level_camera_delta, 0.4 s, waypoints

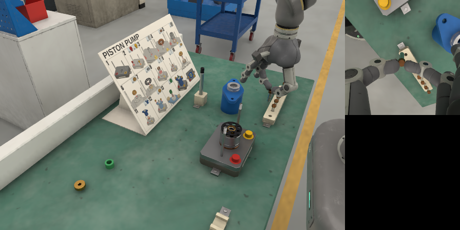R 301 458 717, 0 100 2, -44 -1 90, 7, tips 0 -17 158, 30 97 175, 0 13 161, -30 101 174. Base. Camera 609, -1 61 79, 100 1 0

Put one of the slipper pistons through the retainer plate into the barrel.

R433480430499455500493t500507497i500498501m500490495r500498501 B500500500
